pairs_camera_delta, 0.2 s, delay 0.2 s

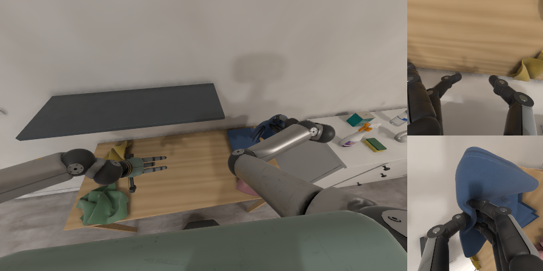R 389 -64 746, -32 -24 92, 31 89 34, 5, tips 0 -16 143, 23 -2 144, 0 6 148, -23 -3 145. L -284 139 651, 5 11 99, -99 10 4, 50, tips 0 35 145, 23 -102 130, 0 -33 147, -23 -102 129. Base. Head -6 52. Camera 803, 0 -61 -79

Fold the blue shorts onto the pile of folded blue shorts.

R: position x=+0 y=+0 z=+0 rotation rx=+0.1 ry=+0.0 rz=+0.1 grip=-5 thumb thumb_x=+0 thumb_y=+23 thumb_z=-11 index index_x=+0 index_y=-7 index_z=-4 middle middle_x=+0 middle_y=-18 middle_z=-9 ring ring_x=+0 ring_y=-8 ring_z=-5 | L: position x=+0 y=+0 z=+0 grip=+1 thumb thumb_x=+0 thumb_y=+0 thumb_z=+0 index index_x=+0 index_y=-1 index_z=+0 middle middle_x=+0 middle_y=+0 middle_z=+0 ring ring_x=+0 ring_y=+0 ring_z=+0 | base forward=+0 left=+0 turn_left=+0.0 | head pan=+0.1 tilt=-0.1
